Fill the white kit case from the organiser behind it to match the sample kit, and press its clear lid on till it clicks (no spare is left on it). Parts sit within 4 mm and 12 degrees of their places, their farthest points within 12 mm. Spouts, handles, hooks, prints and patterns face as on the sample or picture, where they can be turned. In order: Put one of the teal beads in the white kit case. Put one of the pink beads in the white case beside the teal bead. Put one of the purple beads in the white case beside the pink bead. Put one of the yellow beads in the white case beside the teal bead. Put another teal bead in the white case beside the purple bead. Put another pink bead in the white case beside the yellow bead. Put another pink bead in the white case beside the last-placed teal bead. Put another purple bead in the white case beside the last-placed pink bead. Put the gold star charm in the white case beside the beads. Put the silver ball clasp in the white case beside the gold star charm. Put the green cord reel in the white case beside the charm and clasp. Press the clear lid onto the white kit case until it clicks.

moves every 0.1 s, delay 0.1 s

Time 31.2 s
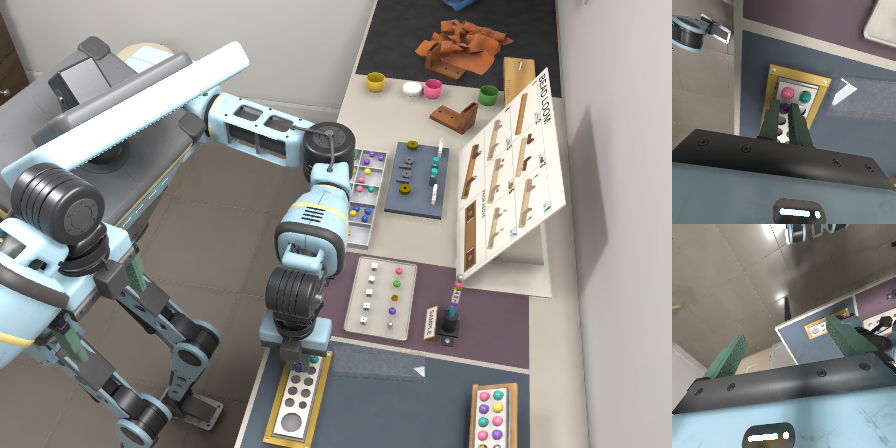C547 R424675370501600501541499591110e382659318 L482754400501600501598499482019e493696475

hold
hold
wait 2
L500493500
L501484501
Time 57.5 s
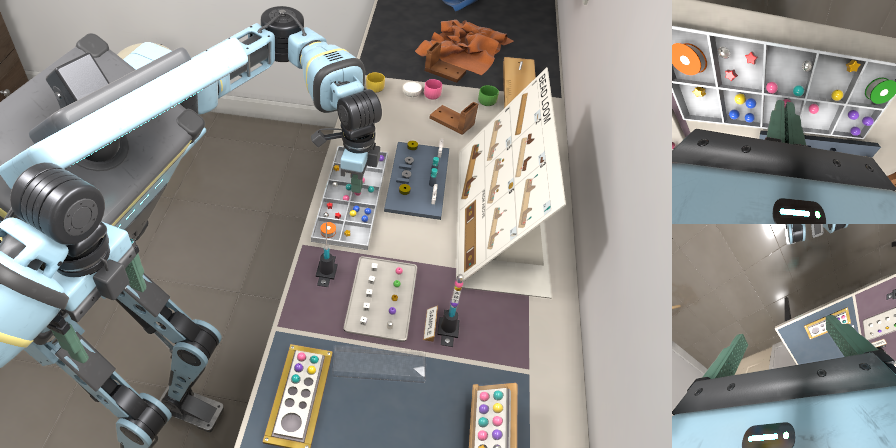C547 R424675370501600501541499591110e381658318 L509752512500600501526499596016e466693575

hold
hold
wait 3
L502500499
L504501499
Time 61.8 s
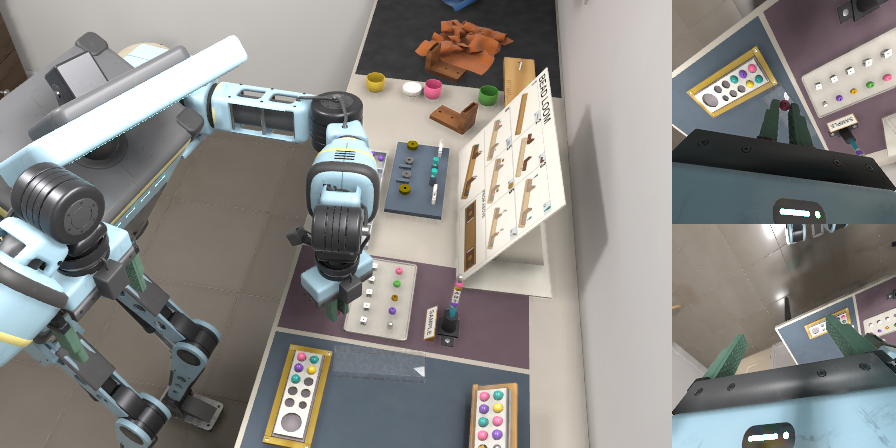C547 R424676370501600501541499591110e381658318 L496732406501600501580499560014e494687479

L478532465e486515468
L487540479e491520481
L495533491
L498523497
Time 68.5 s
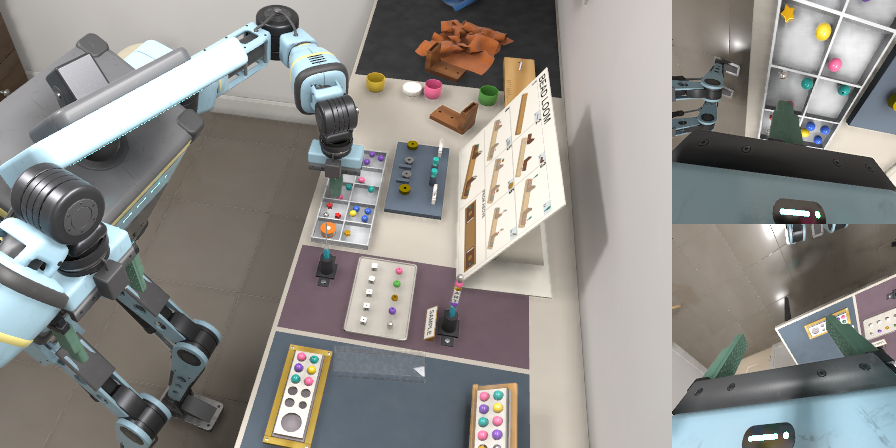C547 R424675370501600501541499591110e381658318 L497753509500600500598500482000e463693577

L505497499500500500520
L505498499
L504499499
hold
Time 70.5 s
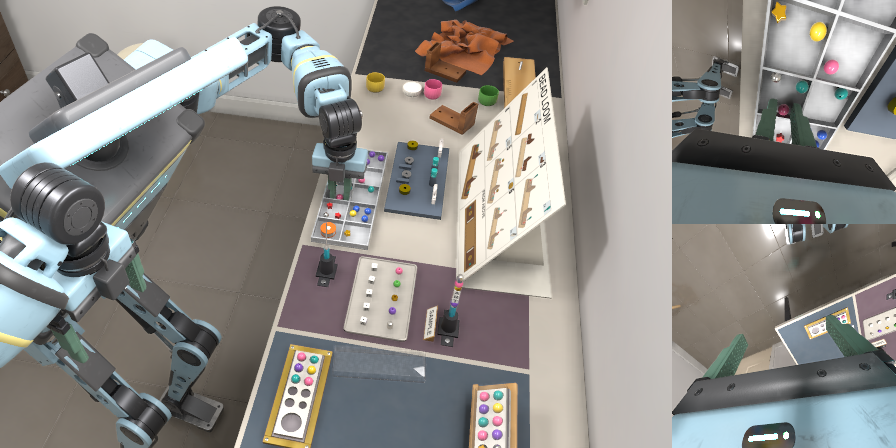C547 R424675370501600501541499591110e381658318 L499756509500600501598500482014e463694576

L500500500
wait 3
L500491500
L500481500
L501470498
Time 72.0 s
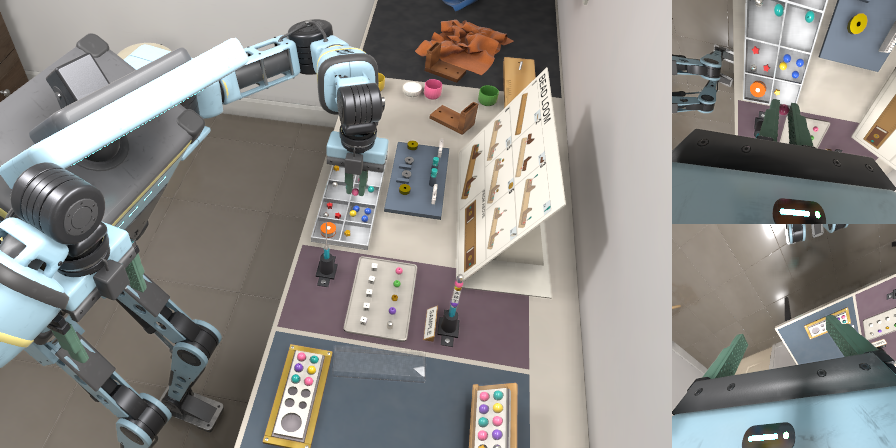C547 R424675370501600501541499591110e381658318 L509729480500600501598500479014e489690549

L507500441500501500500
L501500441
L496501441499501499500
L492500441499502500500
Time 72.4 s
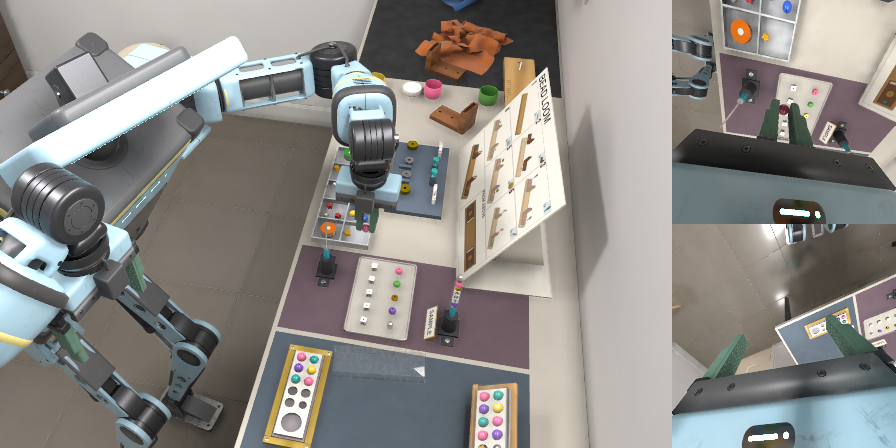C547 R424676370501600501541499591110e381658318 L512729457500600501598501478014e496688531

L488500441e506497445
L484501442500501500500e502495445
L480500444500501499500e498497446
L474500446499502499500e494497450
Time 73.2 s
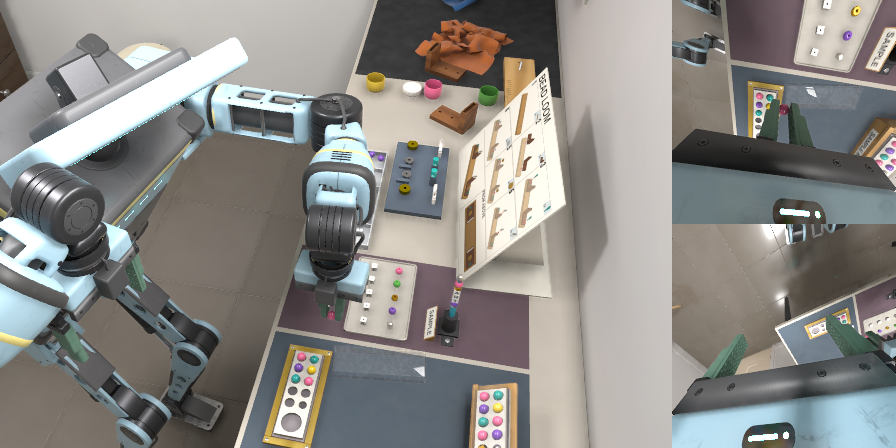C547 R424675370501600501541499591110e381658318 L495730408501600501597500474014e496687484

L468525461e483512462
L477533472e487516475
L487537483
L494531492
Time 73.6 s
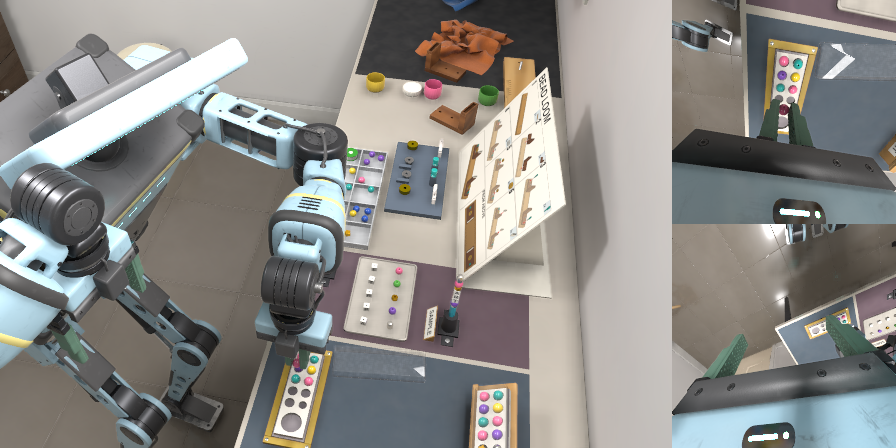C547 R424676370501600501541499591110e381658318 L482740391501600501596499474014e489691467

L498522497
L500511499
hold
hold
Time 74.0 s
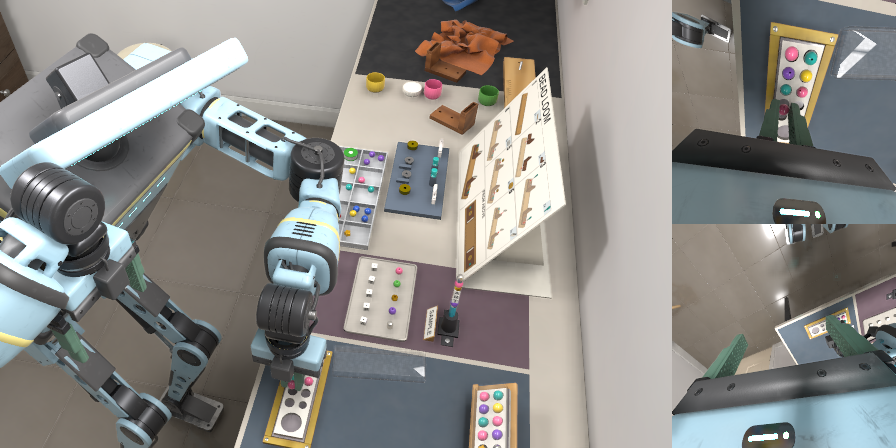C547 R424675370501600501541499591110e381658318 L480751389501600501596499474014e488697465

L500502500
L500505500
L500508500500500501500
L500509500
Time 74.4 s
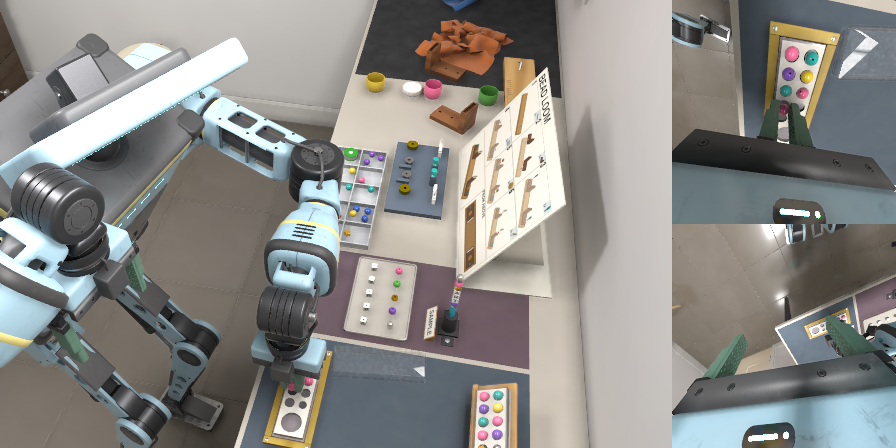C547 R424675370501600501541499591110e381658318 L480752389501600501596500474014e488698465

L500507500
hold
hold
hold
L500499500500500500510
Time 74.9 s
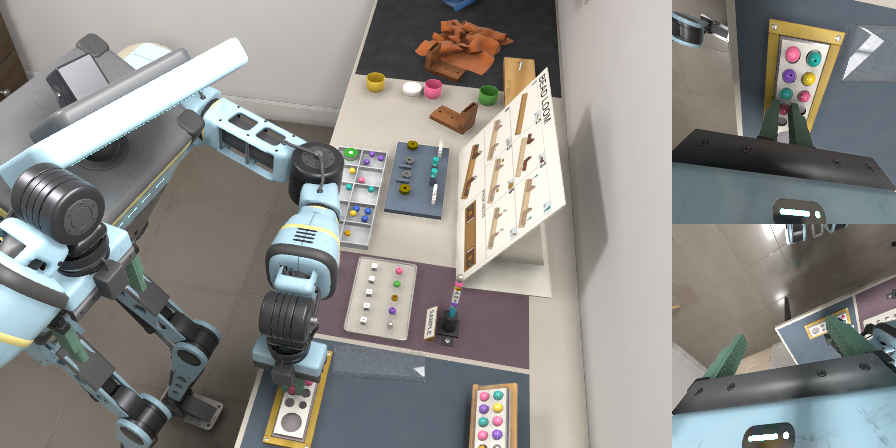C547 R424675370501600501541499591110e381658318 L480754389500600501596500474014e488699465

L500500500500500500506
L500500500
hold
hold
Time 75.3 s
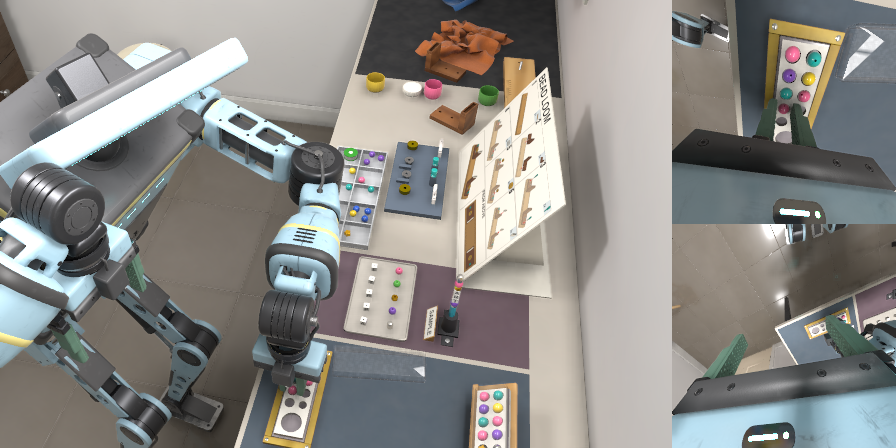C547 R424675370501600501541499591110e381658318 L480754389500600501596500474020e488699465

hold
L500493500
L501484500
L502471503
L505462508500500500480e505478506
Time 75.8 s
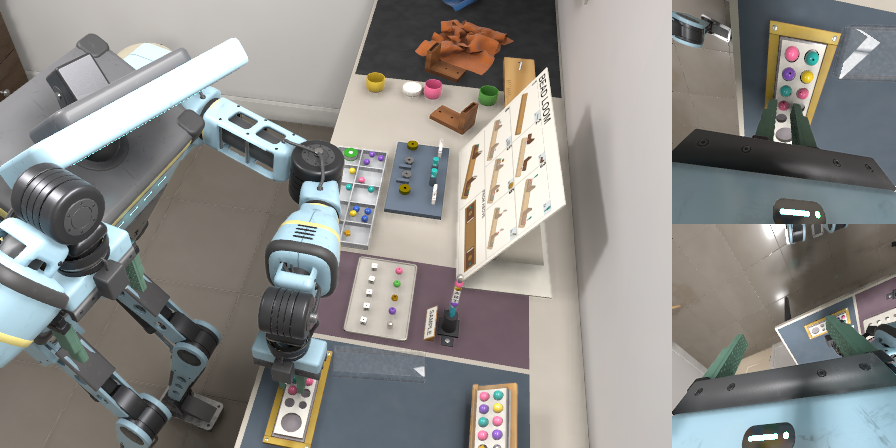C547 R424675370501600501541499591110e381658318 L480749389500600501596500474020e488696466

L515458520500499500500e511475519
L526462534500498500500
L534473544500498500500
L537485549500498500500
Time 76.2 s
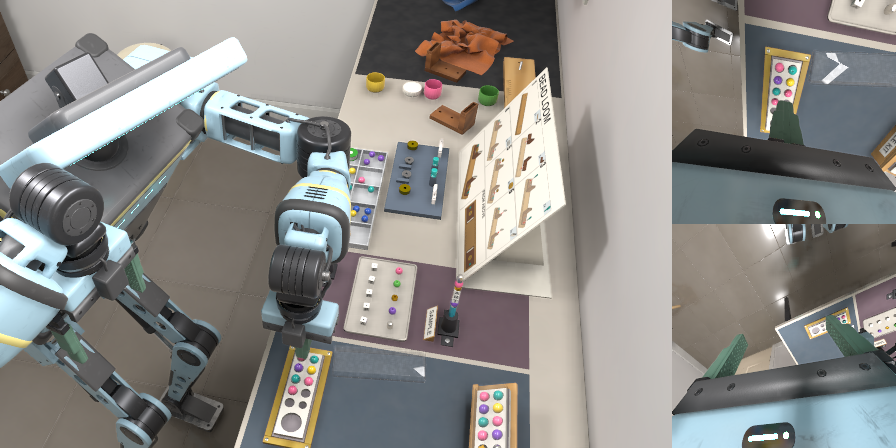C547 R424675370501600501541499591110e381658318 L488732400501600500597499476000e494687479

L537493551500498500500e515496550
L536497553501498500500
L533498556501498500500
L528499558500498500500
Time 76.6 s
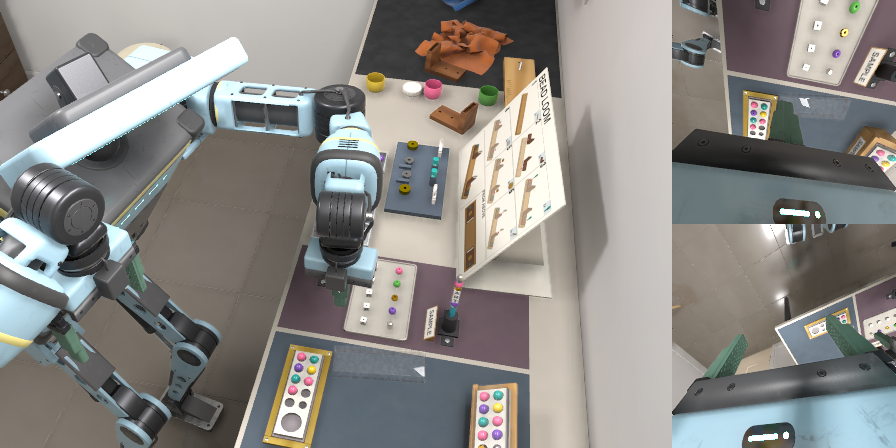C547 R424675370501600501541499591110e381658318 L502729420501600500598499478000e499687496

L523499560500498500500
L518500561501498500500e496501556
L514501562501498500500e491499557
L511500563500498500500e486500558
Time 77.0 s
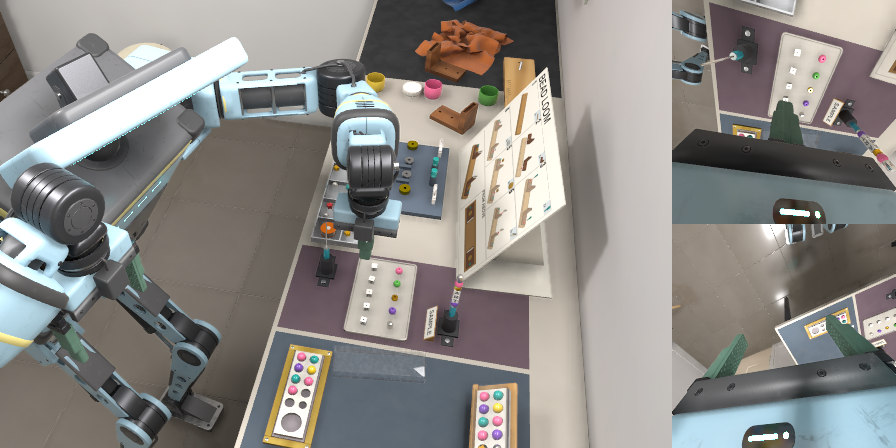C547 R424676370501600501541499591110e381658318 L513729450500600501598500482000e497688527

L508499563500497500500
L506500564
L505500564501498500500
L503500564501498500500
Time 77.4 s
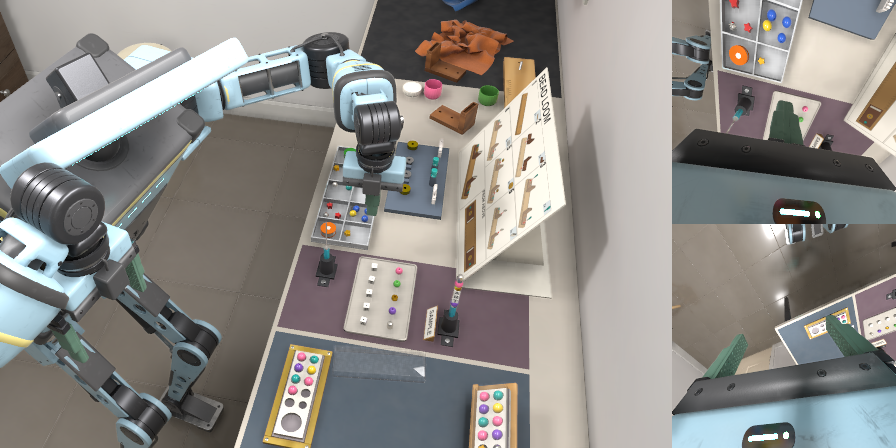C547 R424675370501600501541499591110e381658318 L516729478500600500599500485000e487689552

L501500564500498500500
L500501564500498501500
L499504564501497501500
L498506563
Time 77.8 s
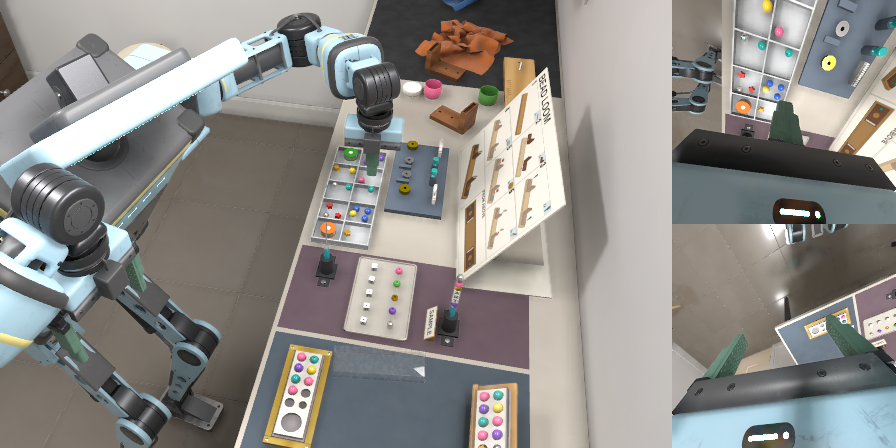C547 R424675370501600501541499591110e381658318 L516729507500600500599500488000e471690571

L497512562
L498519558500499500500
L499529544
L499536528
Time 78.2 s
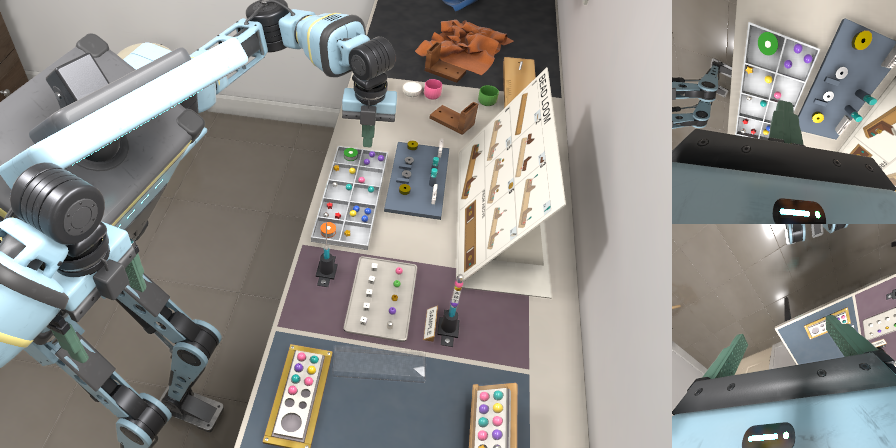C547 R424675370501600501541499591110e381658318 L514734531500600500599500490000e457690581

L500532514
L500523505
L500512501
hold
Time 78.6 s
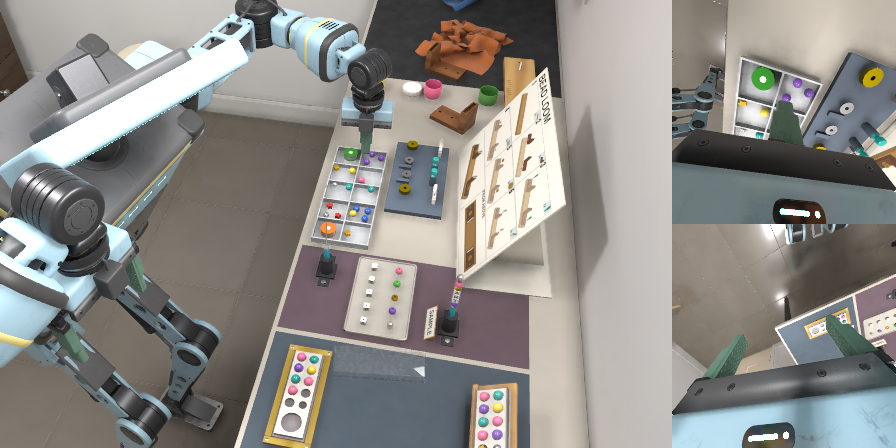C547 R424675370501600501541499591110e381658318 L514748539499600500600501490000e451689583

hold
hold
hold
L500506499
L500511499
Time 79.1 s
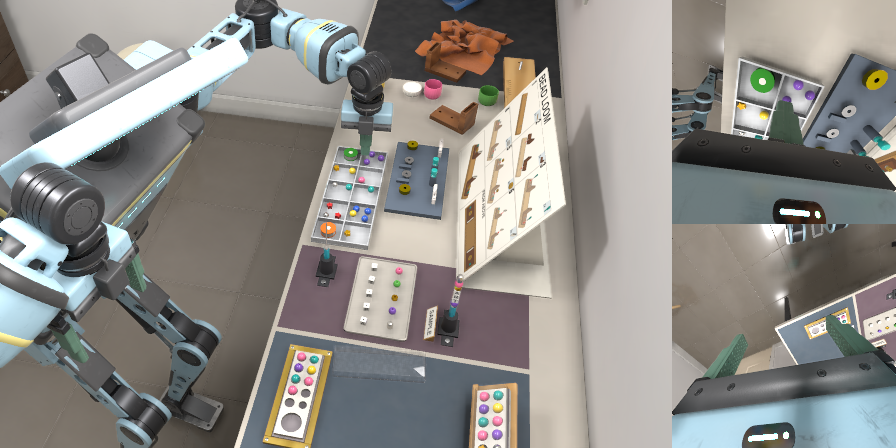C547 R424675370501600501541499591110e381658318 L514749539500600500600500490000e451690583

L500512500
L501509500
L504505499
L507502498
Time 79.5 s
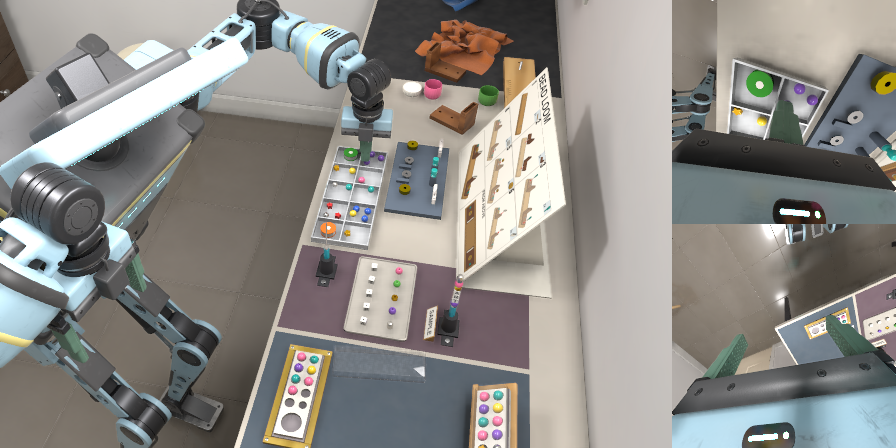C547 R424675370501600501541499591110e381658318 L514753539500600500600500490000e452690583

L508501498
L509501498
L508501499
L506500499
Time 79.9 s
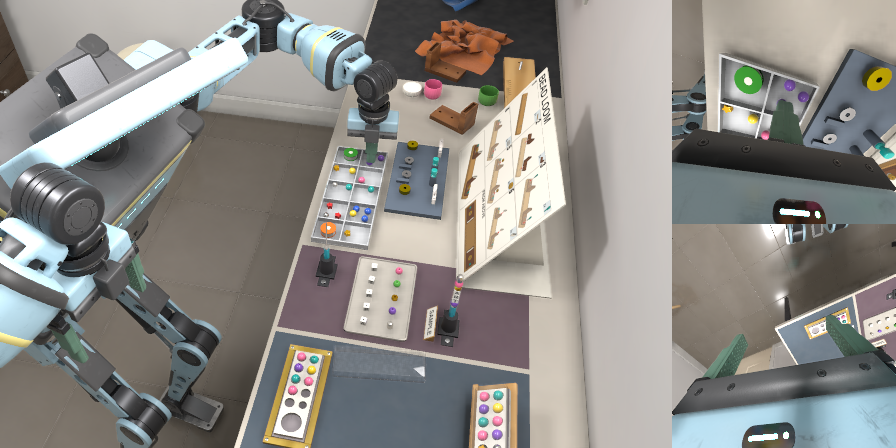C547 R424675370501600501541499591110e381658318 L518753538500600500600500490000e455691582

L503498499
L501495500
L498495501
L497497501500500500520
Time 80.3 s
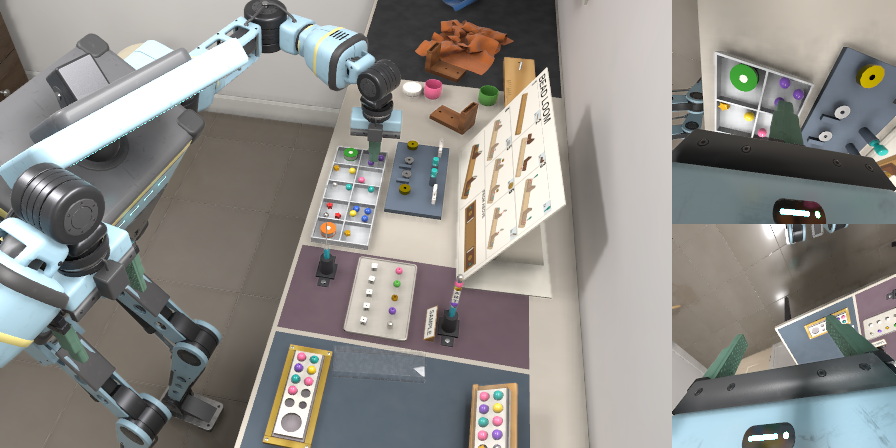C547 R424675370501600501541499591110e381658318 L519752538500600501600501490000e456691581

L497499501
L497500500
hold
hold
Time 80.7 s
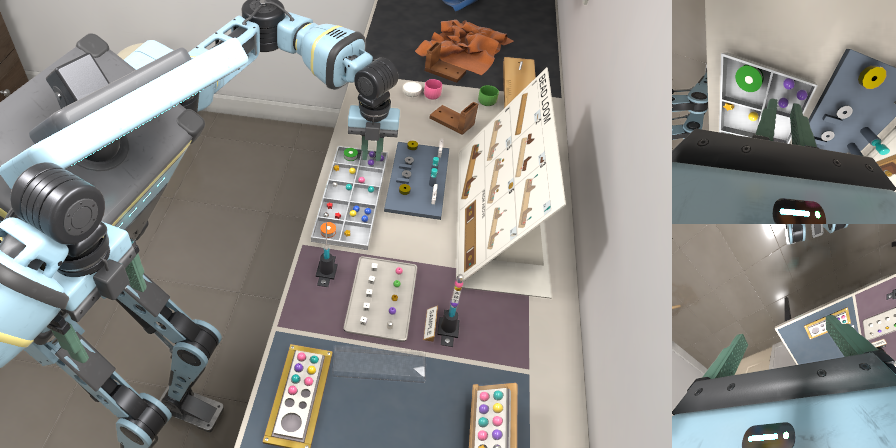C547 R424675370501600501541499591110e381658318 L517752538499600500600501490020e455691582

hold
L500501498
L500502496
L500502497
L500503499
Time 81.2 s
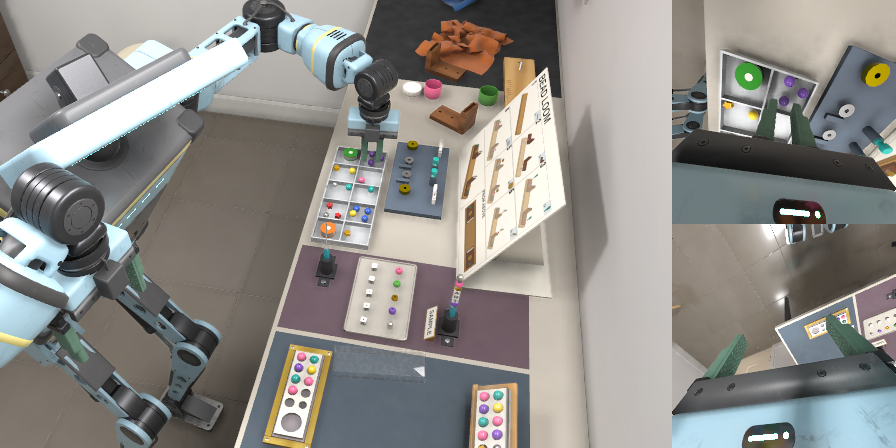C547 R424675370501600501541499591110e381658318 L517752537499600500600501490020e455691581

L499507500
L499510500
L500507500
hold
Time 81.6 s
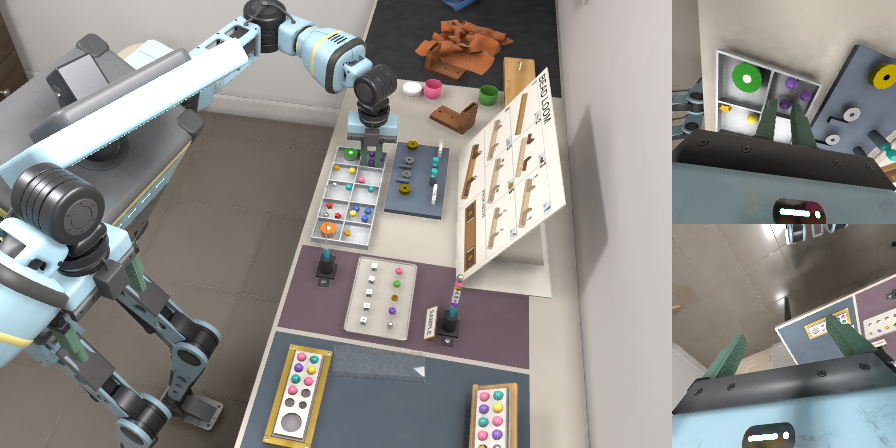C547 R424675370501600501541499591110e381658318 L517755537499600501600501490020e455691581

hold
hold
L500500500500500500490
hold
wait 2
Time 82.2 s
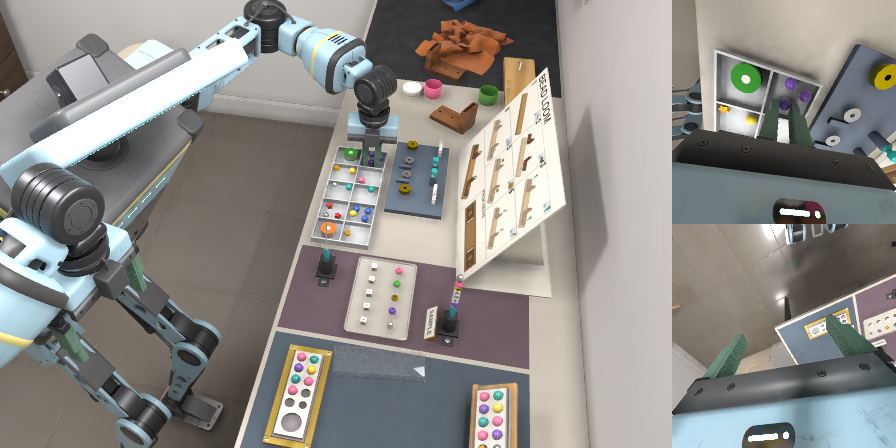C547 R424675370501600501541499591110e381658318 L517756537500600501600501490014e456691581

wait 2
L500491500
L500481500
L499469498
L499461492500499500500
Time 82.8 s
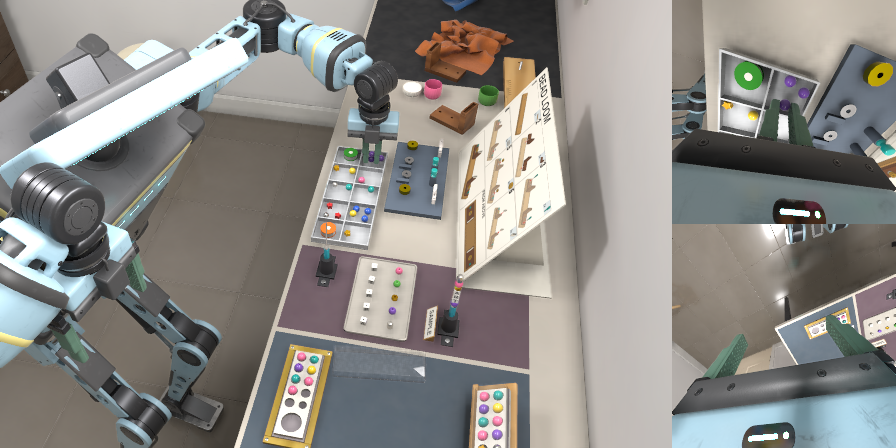C547 R424675370501600501541499591110e381658318 L517750537500600500600501490014e455690582

L498457477500496500500
L497460461500494500500
L496472448500493500500
L495484441500492500500
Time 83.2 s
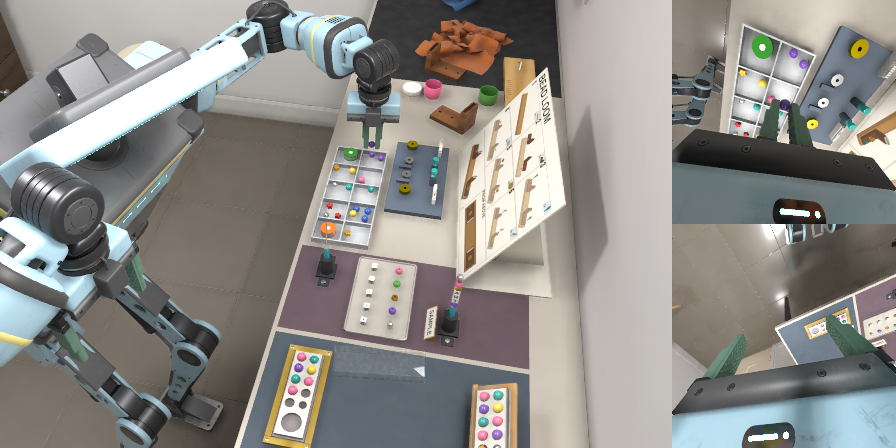C547 R424675370501600501541499591110e381658318 L516732524500600500600500497014e465691576

L495492437500491500500e539502467
L495496436500491500500
L495498436500491500500
L495500437499491500500
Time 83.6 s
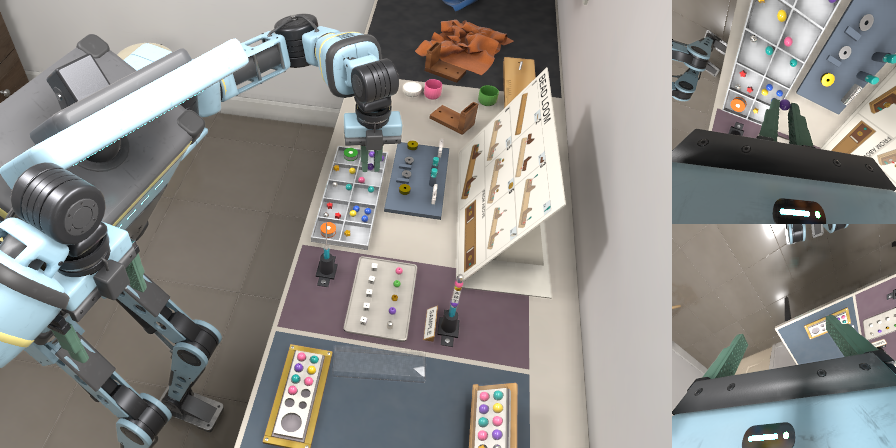C547 R424675370501600501541499591110e381658318 L515729496500600501599500510014e482692559

L495501437499491500500
L495501436499491500500e527499449
L494500436499491500500e523496447
L493499436499491500500e519490445
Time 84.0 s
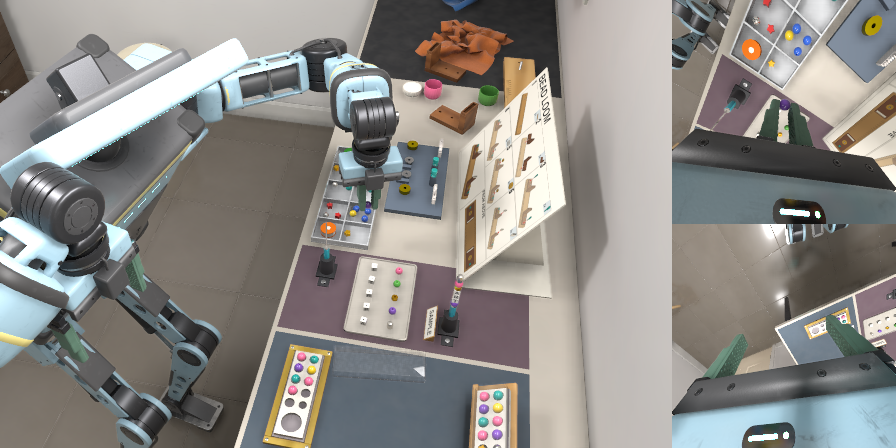C547 R424675370501600501541499591110e381658318 L513729471500600501598500522014e492693543

L491500436500491500500e515488443
L490500437500491500500e510492442
L487500438499491500500e505496443
L484501439499491500500
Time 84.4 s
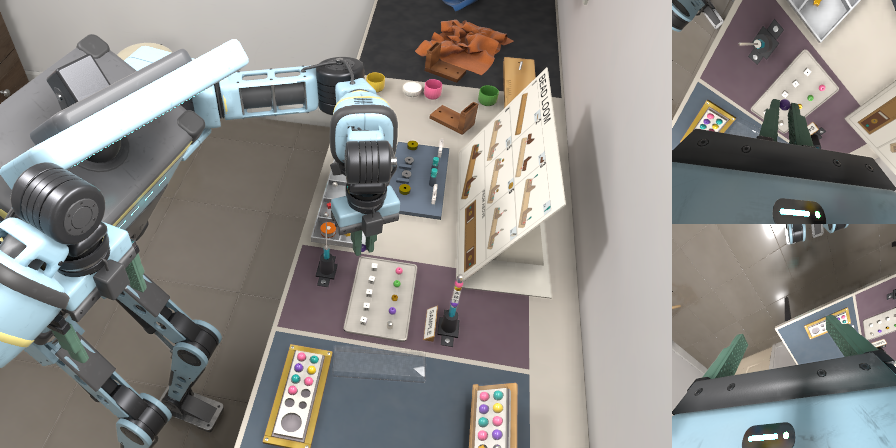C547 R424675370501600501541499591110e381658318 L509729440500600501593500537014e500688511

L479502440500492499500
L475502441500492499500
L472503442499491500500
L471507444499491500500e484498447
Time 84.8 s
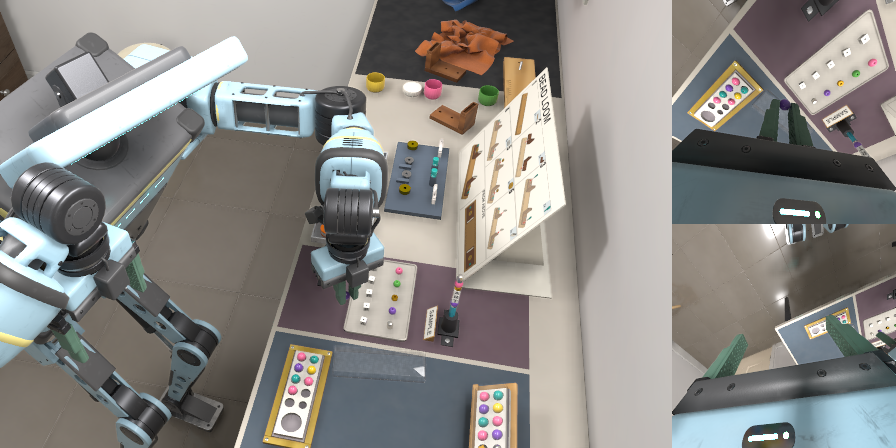C547 R424676370501600501541499591110e381658318 L500730413501600501587499549014e496688485

L471515447500494500500e481501451
L473523451500497500500
L480532463499498500500
L488537478
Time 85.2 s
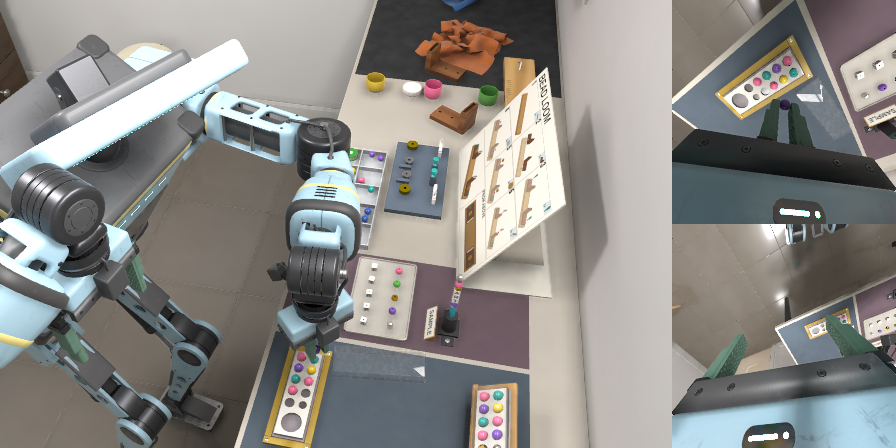C547 R424676370501600501541499591110e382658318 L490736393501600502583499556014e490690468

L495534490
L499524497
L500512500
hold
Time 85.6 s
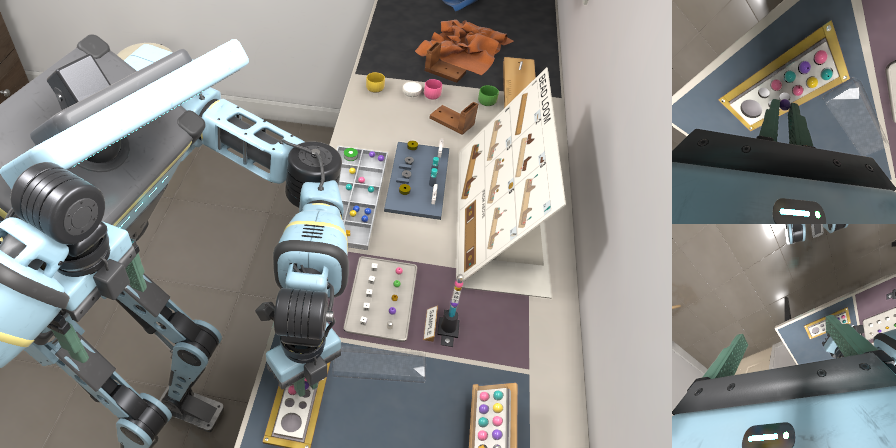C547 R424675370501600501541499591110e382658318 L486750386501600501583499556014e486697463

L500500500
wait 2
L500502500
L501505500
L501509500
